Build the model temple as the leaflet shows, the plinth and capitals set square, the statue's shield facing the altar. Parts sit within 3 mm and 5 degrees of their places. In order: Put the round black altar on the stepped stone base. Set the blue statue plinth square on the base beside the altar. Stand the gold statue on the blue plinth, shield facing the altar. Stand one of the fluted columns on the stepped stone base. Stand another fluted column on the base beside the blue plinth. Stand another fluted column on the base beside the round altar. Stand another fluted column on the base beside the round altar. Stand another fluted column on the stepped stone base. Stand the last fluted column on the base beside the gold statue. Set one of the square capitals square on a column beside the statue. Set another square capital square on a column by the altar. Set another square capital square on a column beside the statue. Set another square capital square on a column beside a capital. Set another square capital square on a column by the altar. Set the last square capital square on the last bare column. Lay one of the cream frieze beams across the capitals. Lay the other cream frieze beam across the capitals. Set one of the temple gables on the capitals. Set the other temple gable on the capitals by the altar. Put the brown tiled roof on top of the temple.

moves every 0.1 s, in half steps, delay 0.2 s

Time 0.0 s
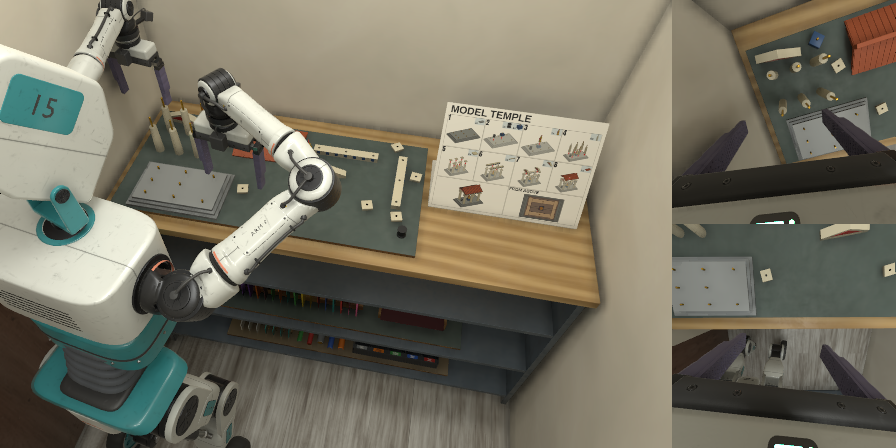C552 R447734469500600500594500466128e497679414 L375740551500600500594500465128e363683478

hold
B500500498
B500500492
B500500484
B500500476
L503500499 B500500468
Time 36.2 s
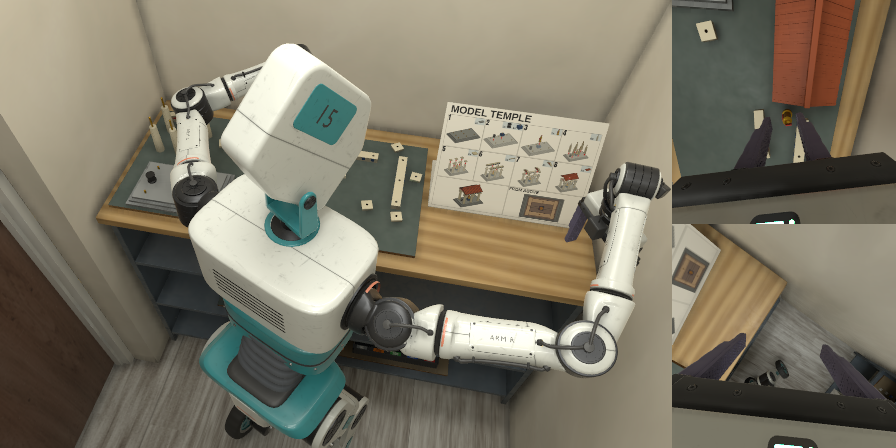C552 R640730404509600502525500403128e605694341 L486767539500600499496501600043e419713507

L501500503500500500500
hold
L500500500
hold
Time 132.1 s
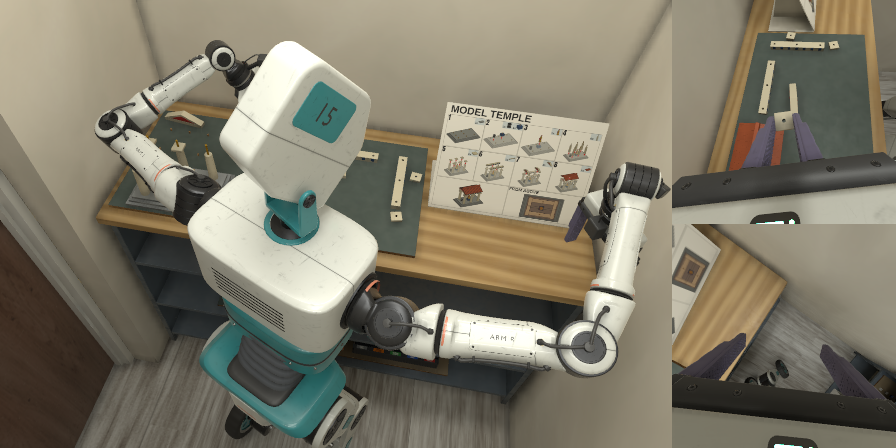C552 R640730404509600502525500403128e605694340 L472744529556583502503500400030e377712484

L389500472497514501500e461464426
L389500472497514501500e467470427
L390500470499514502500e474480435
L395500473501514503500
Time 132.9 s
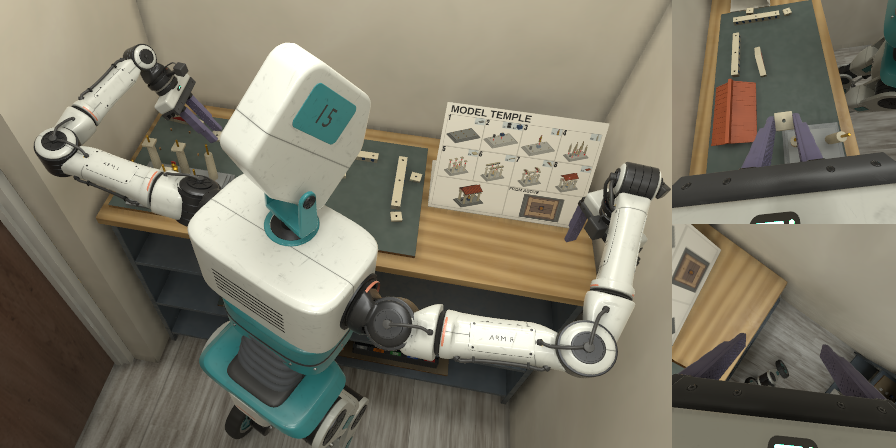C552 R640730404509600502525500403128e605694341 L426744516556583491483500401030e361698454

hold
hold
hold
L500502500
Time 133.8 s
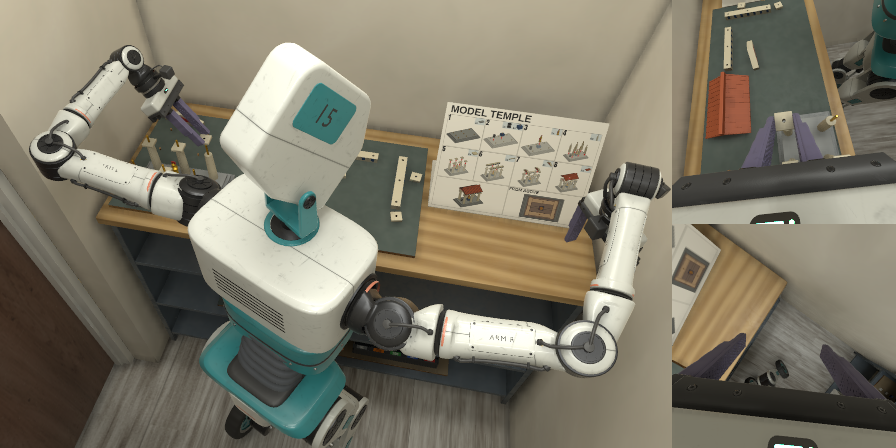C552 R640730404509600502525500403128e605694341 L420745515555583489481500402030e360698451

L500510500
L500510500
L500512500
L501512498
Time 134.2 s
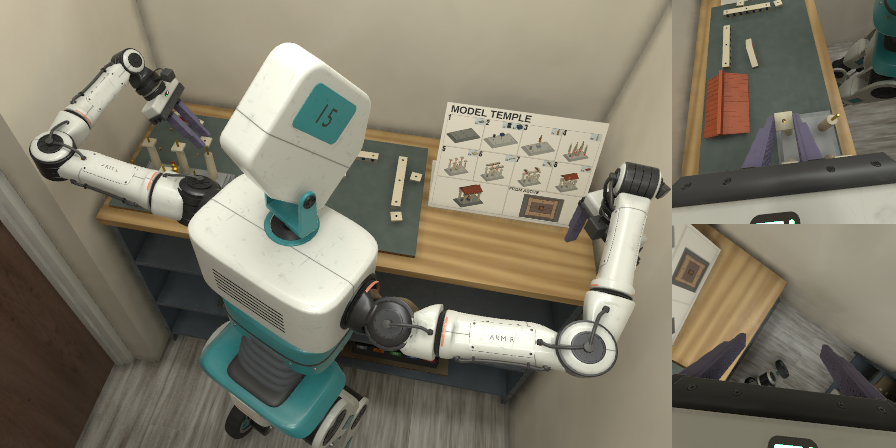C552 R640730404509600502525500403128e605694341 L420747515555583489480500402030e360698451

L500510500
L500510500
L500512500
L500512500
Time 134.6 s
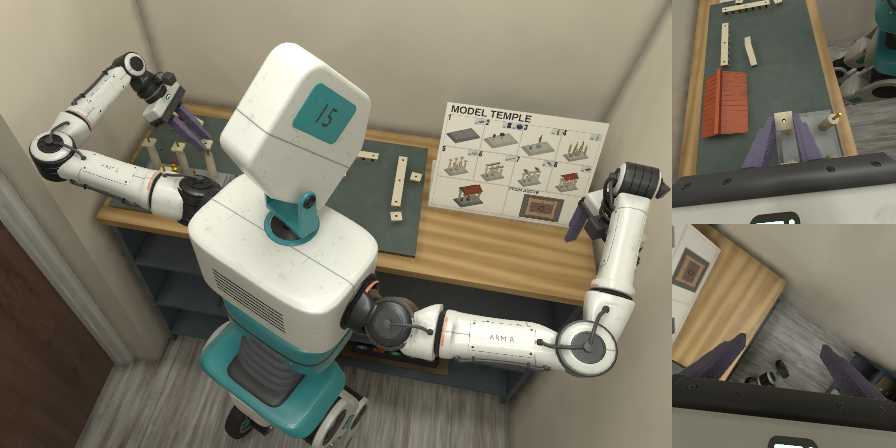C552 R640730404509600502525500403128e605694341 L420750515555583489481500402030e360698451

L500510500
L500510500
L500512500
L500512500
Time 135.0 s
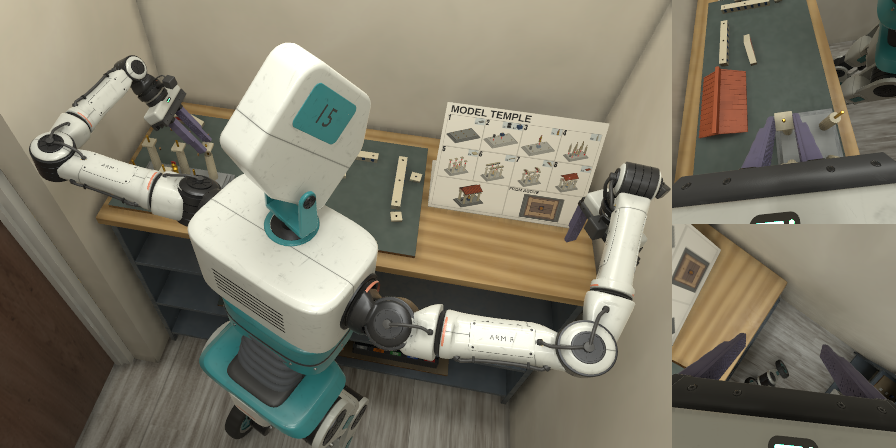C552 R640730404509600502525500403128e605694341 L420752515555583489480500402030e360698450

L500510500
L500510500
L500512500
L500512500
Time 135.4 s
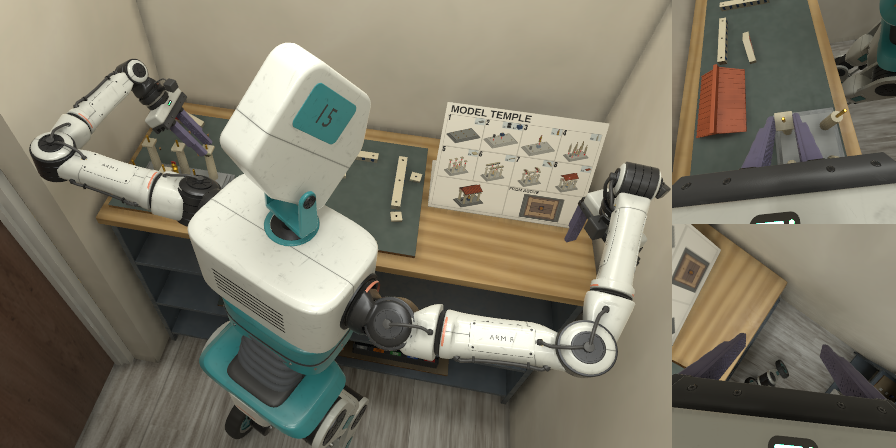C552 R640730404509600502525500403128e605694341 L420755515555583489481500402030e360698450

L500508500
hold
hold
L500500500
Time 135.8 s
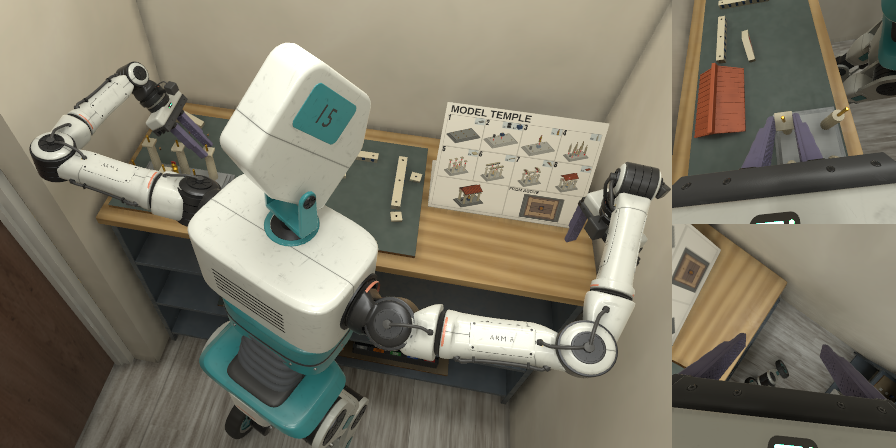C552 R640730404509600502525500403128e605694341 L420757515555583489480500402030e360698451

hold
hold
hold
L500500500500500500511
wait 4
L500496500
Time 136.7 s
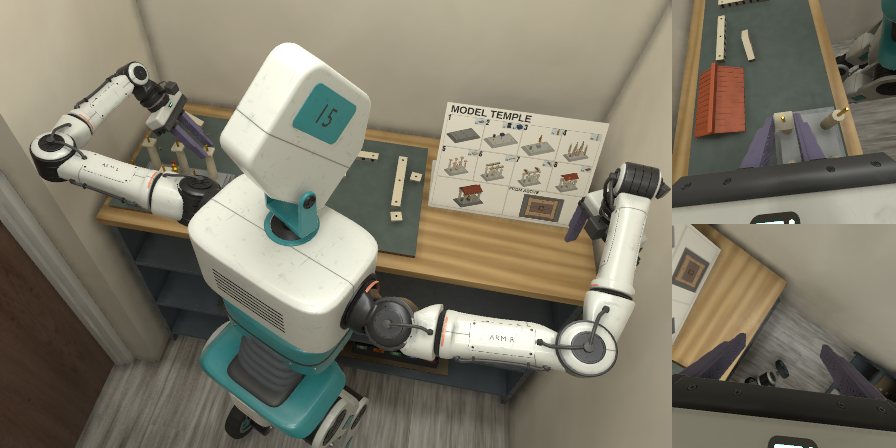C552 R640730404509600502525500403128e605694341 L420757515555583489480500402041e360698450

L500490500
L506476499500496500500
L516462498502492501500
L542468492501484506500
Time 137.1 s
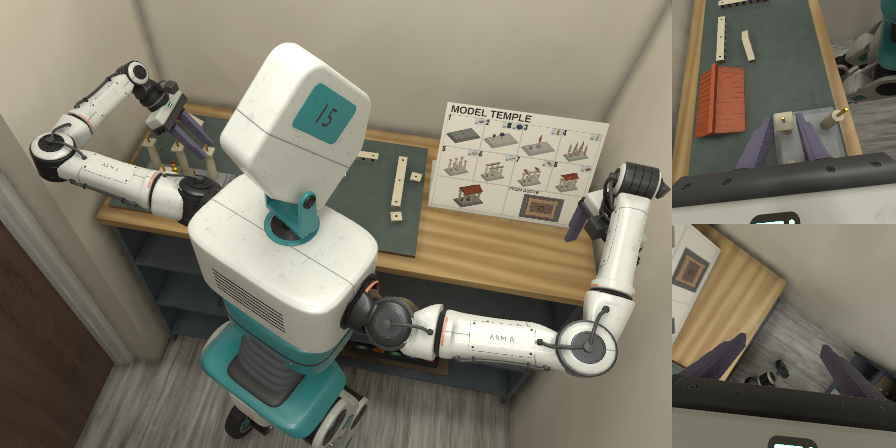C552 R640730404509600502525500403128e605694341 L420756515555583489480500402041e360698450

L568486488500476507500
L590498483499466512500
L603500480498458513508
L609500477498456513500
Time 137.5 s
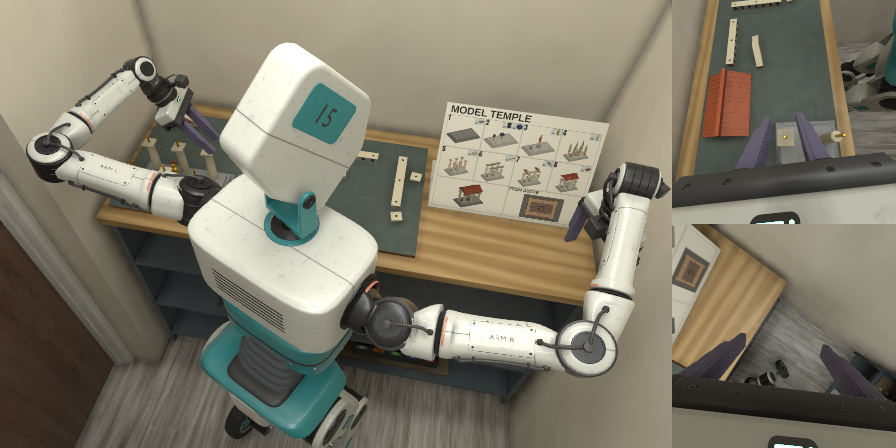C552 R640730404509600502525500403128e605694341 L428750513552585496492500400041e360696449

L609502477499458512500
L593502480498464511500
L572502483496472507500
L559502487497476505500
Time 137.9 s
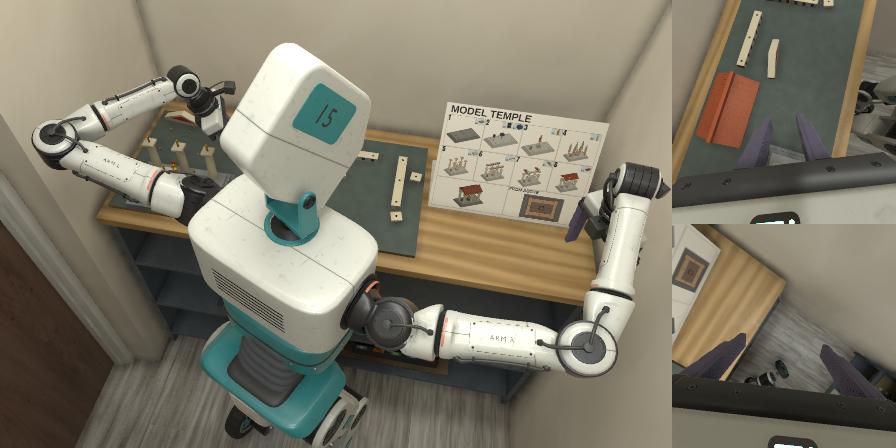C552 R640730404509600502525500403128e605694341 L451750508541590511523501403047e363693457

L557500487497478505500
L558500486497476505500
L558502488495474504500e606604604
L561502488496476507500e609566589
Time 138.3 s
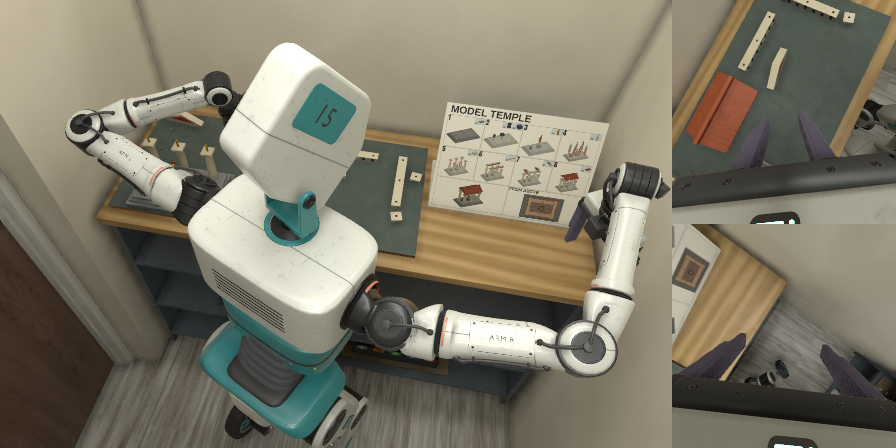C552 R640730404509600502525500403128e605694341 L466750505534593516542500409049e372706477

L563500485496476507500e614524574
L582500478494468508500e630498572
L601502471491460511500e647468567
L612502469489458509500e647444550
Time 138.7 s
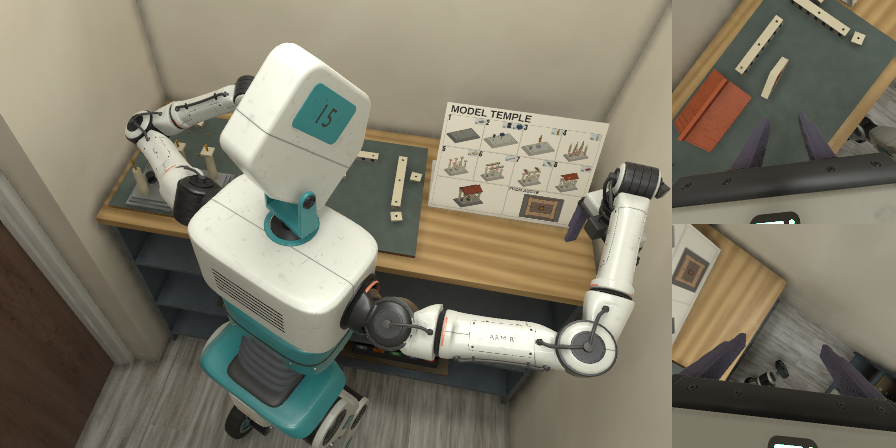C552 R640730404509600502525500403128e605694341 L479750502526595518558500419049e395722497

Re500502500 L612504469489456509500e637430529
L612516466487456508500e628426511
L613532467487456506500e620444496
L615554469486456503500e616490489
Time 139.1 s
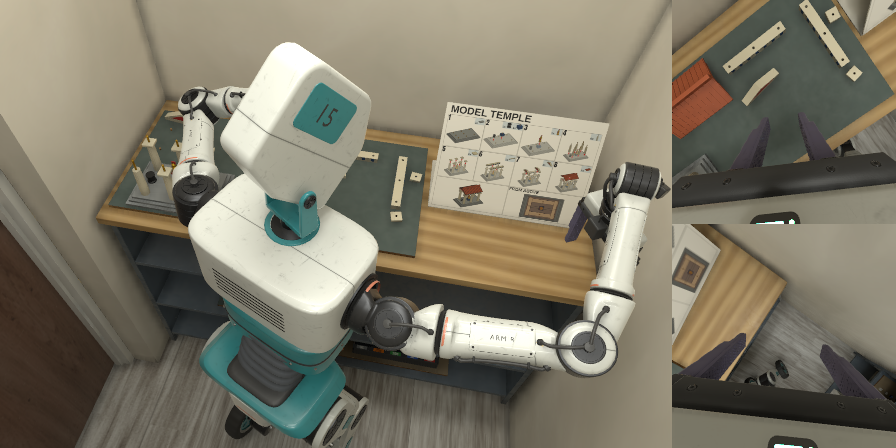C552 R640730404509600502525500403128e605694341 L502751496512598518580501441049e428711509

L616572467484456502500e614524480
L614584466486456500500
L613586465486458500500
L600576469487462498500
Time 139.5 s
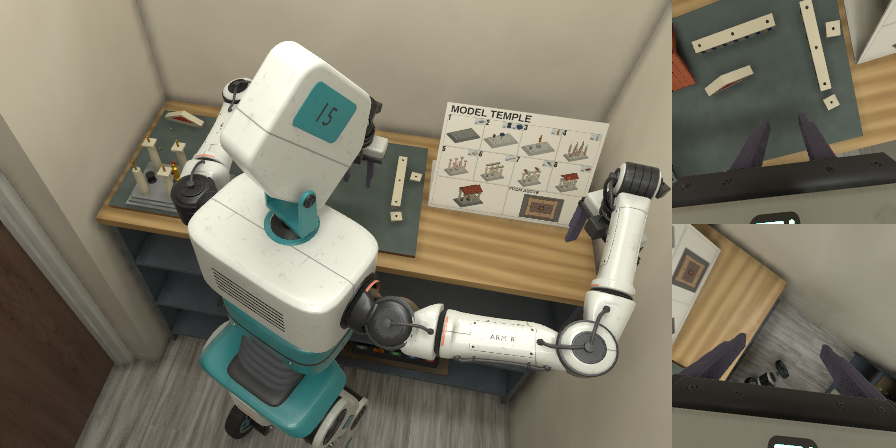C552 R640730404509600502525500403128e605694341 L526761489502599511596502471049e455706506

L582560475488470497500
L552538484492480494500
L527520492496490495500
L512508496
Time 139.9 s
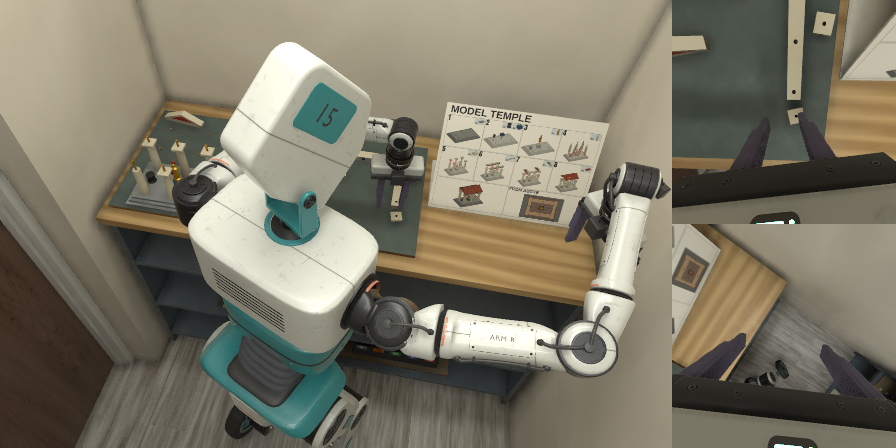C552 R640730404509600502525500403128e605694341 L547777483498600502600502498049e475714497

hold
hold
L500502500498500499500
hold
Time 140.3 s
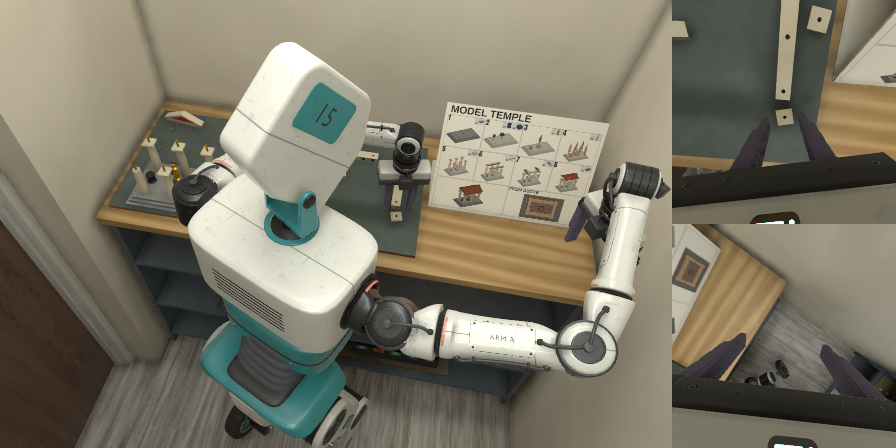C552 R640730404509600502525500403128e605694341 L551780482499600501600501503049e478716495

L501506498
L501514498
L501530498
L500540500
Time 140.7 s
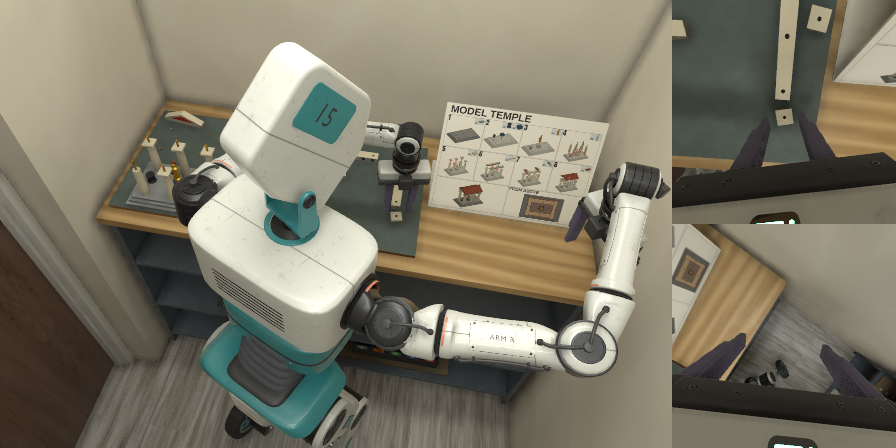C552 R640730404509600502525500403128e605694341 L551780482500600500600500503049e477717495

L500532500
L500520500500500500470
Le500500500
L500502500
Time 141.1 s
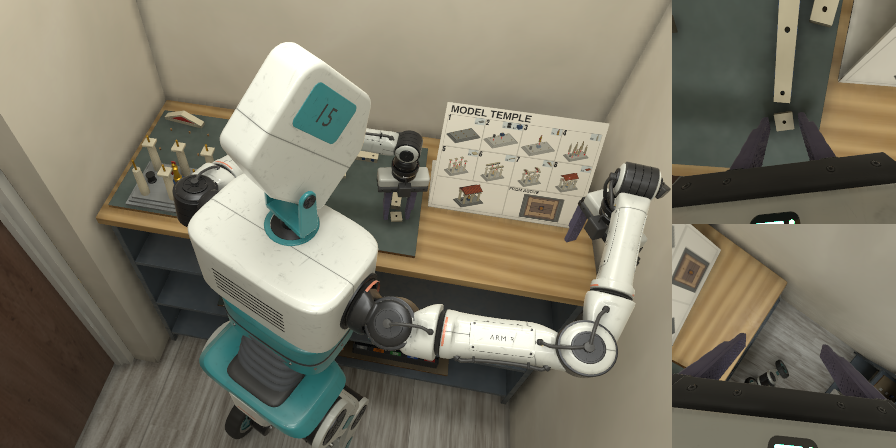C552 R640730404509600502525500403128e605694341 L551787481500600500600500503049e477720495

hold
hold
hold
hold
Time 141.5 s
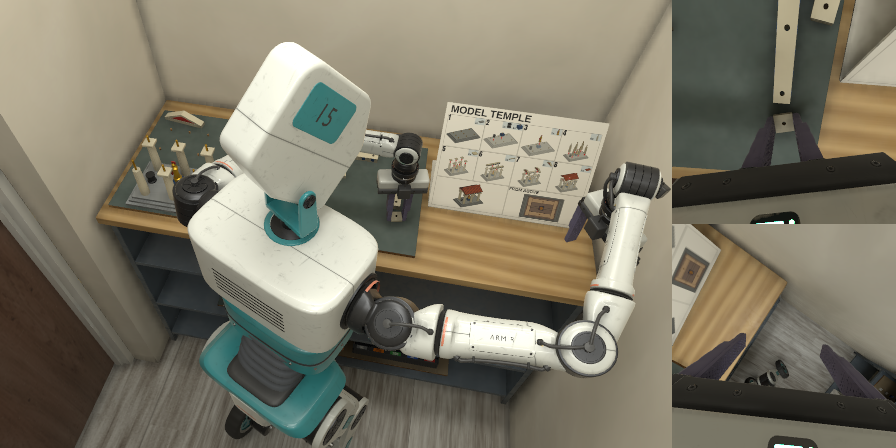C552 R640730404509600502525500403128e605694341 L551788481500600500600500503030e477720495

L500496500
L500488500
L494470501
L484450502499500497500
L462430503501502496500
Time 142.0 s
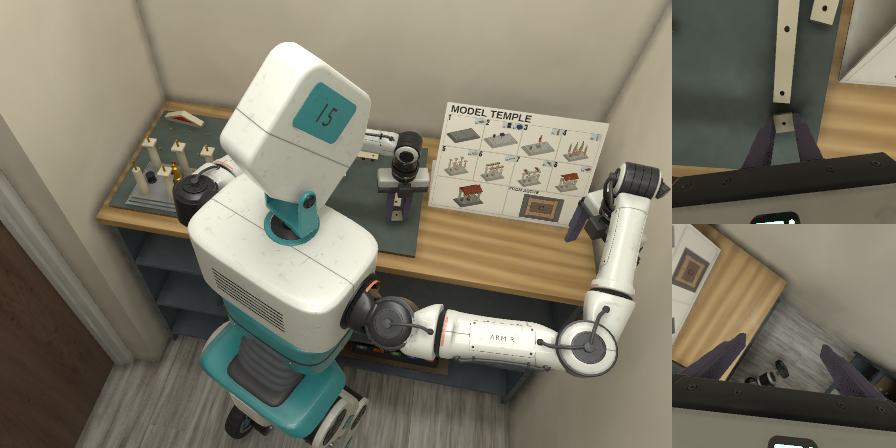C552 R640730404509600502525500403128e605694341 L551786481500600500600500503030e477720495

L438414507502502494500e433458539
L414408510500502493500e413458543
L398406511500504493500e400460539
L391408511500504493500
